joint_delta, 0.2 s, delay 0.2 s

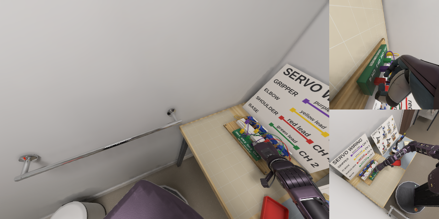R joints 38 45 -61 99 24 -34 -13, 561 -144 869, 60 -22 -77, 44 90 8, 8, tips 15 25 90, 15 55 91, 5 36 64, -8 33 56, -18 33 50. Torso joints 715. Base. Camera 107 48 1431, 46 43 -78, 67 -74 0

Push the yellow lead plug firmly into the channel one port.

R546499504573520381547508t499495501i499505501m500500499r500500500l500500500 B500500500
